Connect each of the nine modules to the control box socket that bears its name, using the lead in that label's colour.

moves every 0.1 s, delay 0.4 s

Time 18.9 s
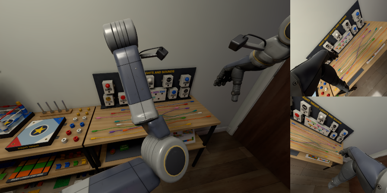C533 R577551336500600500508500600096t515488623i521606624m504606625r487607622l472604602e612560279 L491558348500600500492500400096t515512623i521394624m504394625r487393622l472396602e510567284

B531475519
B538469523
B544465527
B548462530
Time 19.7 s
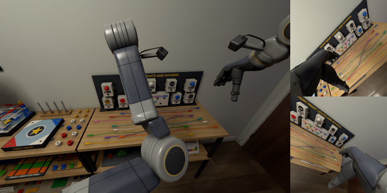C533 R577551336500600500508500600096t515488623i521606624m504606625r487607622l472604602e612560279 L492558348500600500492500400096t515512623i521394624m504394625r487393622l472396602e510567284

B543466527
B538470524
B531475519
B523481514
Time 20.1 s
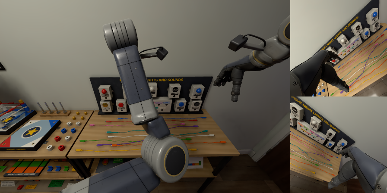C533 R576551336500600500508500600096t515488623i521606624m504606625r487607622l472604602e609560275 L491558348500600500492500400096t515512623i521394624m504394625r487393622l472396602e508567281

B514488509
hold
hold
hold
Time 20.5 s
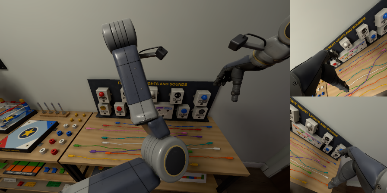C533 R576551335500600500508500600096t515488623i521606624m504606625r487607622l472604602e611559278 L491558347500600500492499400096t515512623i521394624m504394625r487393622l472396602e510567282

hold
hold
hold
hold
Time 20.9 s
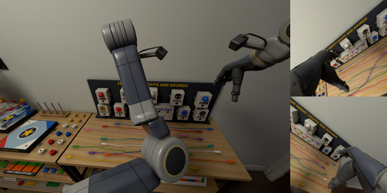C533 R576550335500600500508500600096t515488623i521606624m504606625r487607622l472604602e612559279 L491558347500600500492500400096t515512623i521394624m504394625r487393622l472396602e511567284

hold
hold
Lm500501500
Li498500500m500515500r500508501l500501501
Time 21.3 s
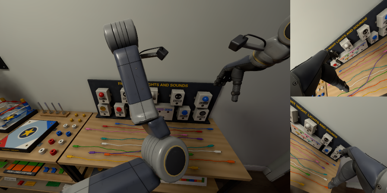C533 R577551336500600500508500600096t515488623i521606624m504606625r487607622l472604602e611560278 L492558348500600500492500400096t515512623i521394624m504394625r487393622l472396602e510567283

R500500500 Li496500500m500547485r500538496l502520507
Li495500500m501554465r502562471l505552498
L499500499m502539454r502551451l507561471
Li498500500m502516466r503524453l505538452
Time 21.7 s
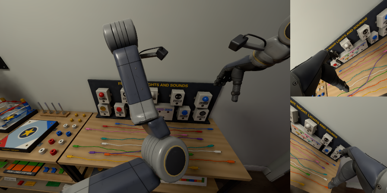C533 R577551336500600500508500600096t515488623i521606624m504606625r487607622l472604602e612560279 L492558348500600500492500400096t515512623i521394624m504399625r488395622l472396602e511567284

Ll502512465
Lr500500491l500499484
Lr500500498
Rm500499500 Lr500500499l500499497
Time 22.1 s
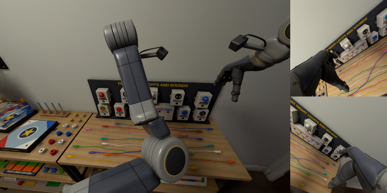C533 R577551336500600500508500600096t515488623i521606624m504606625r487607622l472604602e612560279 L492558348500600500492500400072t515512623i516396624m505454584r490459582l478458587e510567284

Ri498500500m500485500r500492501l500499501
Ri496500500m500453485r500462496l502480507
Ri495500500m501446465r502438471l505448498
Rm502461454r503449450l507439471
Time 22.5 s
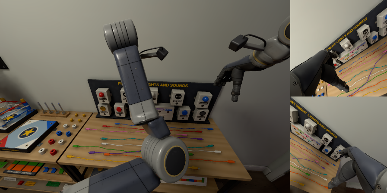C533 R577551336500600500508500600096t515488623i521606624m504606625r487607622l472604602e612560279 L492558348500600500492500400072t515512623i515394624m506457575r490460567l479461561e510567284

Ri498500500m502484466r503477452l505462452
Rl502488465
Rr500500492l500500484
Rr500500498l500501496
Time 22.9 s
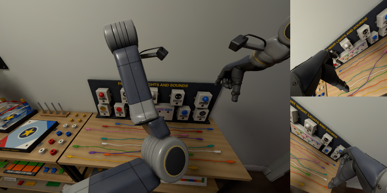C533 R577551336500600500508500600076t515488623i517605624m505552599r488551604l475563606e612560279 L492558348500600500492500400072t515512623i515394624m506457575r490460566l478461560e510567284

R498503498503499499500t500508501i500492501l500501497e504503495 L499498499t500492502i500508502
R498509497507496497500t500512501i500489501e511509486 L499497499t500488502i500511502e501495498
R498514496511494496500t500513501i500487501e516517479 L498497498t500489501i500513501e502494496
R498518496514493495500t500513500i500486500e518521473 L499498498t500490500i500511500
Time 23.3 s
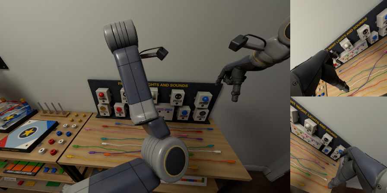C533 R577551336500600500508500600072t515488623i515605624m506543575r490540567l479538562e612560279 L492558348500600500492500400072t515512623i515394624m506457575r490460566l478461560e510567284

R498521496514492494500t500513500i500487500 Lt500491499i500510499
R498523496514491493500t500513500i500488500e511533476 Lt500490500i500511500
R497524496514491492500t500512500i500488500e507539478 Lt500489500i500512500
R497526496514491492500t500510500i500488500e501547480 Lt500489500i500512500
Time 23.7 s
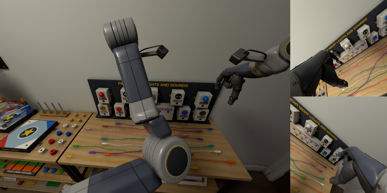C533 R577555336504599512502488599051t515501624i515592625m506543575r490540566l478539560e616563273 L492557348500600500492500400052t515500625i515408626m506457575r490460566l478461560e511565283

R497528496513491492500t500509500i500488500e496552480 Lt500491500i500512500
R498530496512491490500t500509500i500490500 Lt500491500i500512500
R498533496510491488500t500510500i500495500 Lt500491500i500505500
R497537497508492487500t500504499i500495499m500500499 Lt500489500i500505500
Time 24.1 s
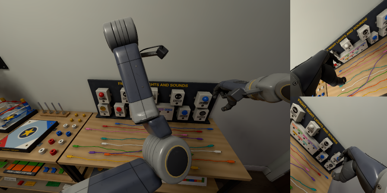C533 R576566335512593534486467594027t515517624i515575625m506543575r490540566l478539560e621577263 L492557348500600500492500400032t515487625i515423626m506457575r490460566l478461560e511565283

R496538497505493486500t502521493i504477492m500500497r500500498l501500498 Lt501488497i502514496m500500498r500499499l501500499
R496538498501494485500t500504499i500495499m499500500r499500500l501500500 Lt500498500i500502500m500500499l501500500
R496539498499495485500t502518494i502486494m500500498r500500498l500500498e488521478 Lt500490497i501509497r500500499
R497539499498495484500t499493503i498512504m500500501r500500501l500500501 Lt502476490i504521490m500500498r500500497l500500498
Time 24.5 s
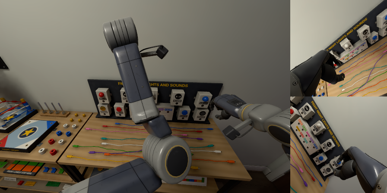C533 R576582335522582553466456583009t515529624i515563625m506543574r490540566l478539560e616604249 L492557348500600500492500400013t515474625i515435626m506457575r490460566l478461560e511565283

R497538499496497483500i498511503m500500501 Lt499502501i499495501m500500501r500500501l500501500
R496537499494498483500t499491503i498510503 Ll500500501
R496534499493499484500 Lr500500502
R497532500492501484500 Lt500504501
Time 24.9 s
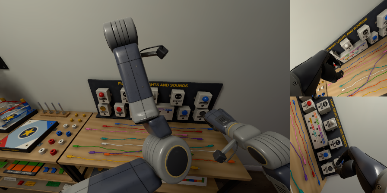C533 R575599335536575555449466579000t516540622i517553623m506543573r490540565l479539558e611615239 L492557348500600500492500400000t516460621i517449621m507457573r490460565l479461559e511565283

R497527500492502486500
R497519500493502490500
R497510499495501494500
R498504499
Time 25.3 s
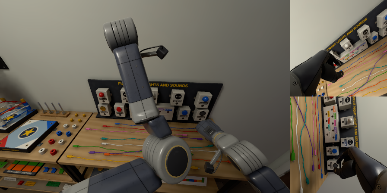C533 R575613335551570550443485581007t515531625i515562625m506543574r490540566l479539560e608618238 L492557348500600500492500400007t515469624i515438625m507457574r490460566l479461560e511565283

Re503497501
hold
hold
hold
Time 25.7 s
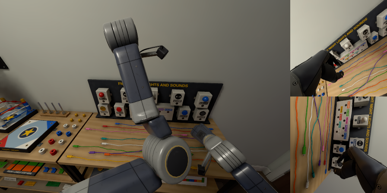C533 R575620334561567542443500582007t515531625i515562626m506543574r490540566l479539560e608618243 L492557348500600500492500400007t515469624i515438625m507457575r490460566l479461560e511565282

hold
R498498498 L497499498
hold
hold
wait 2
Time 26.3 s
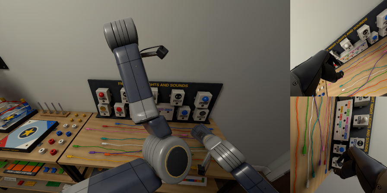C533 R575620335561567542443500582007t515531625i515562626m506543574r490540566l479539560e609617243 L492557348500600500492500400007t515469624i515438625m507457575r490460566l479461560e511565283

L496499500501500500500
L492497502502499501500
L487495505504498501500e493506511
L482493507506498501500e490508515
L478492508508497502500e489509517
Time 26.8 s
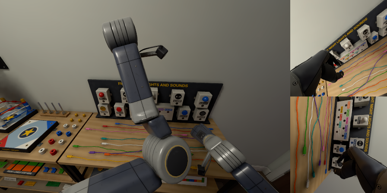C533 R575620334561567542443500582007t515531625i515562626m506543574r490540566l479539560e609617243 L491557348500600500492500400007t515469624i515438625m507457575r490460566l479461560e511565283

L474490509510497503500e484513520
L471488510511497505500e481515522
L468487510512496506500e478515523
R499499499 L465486508513496507500e472516525
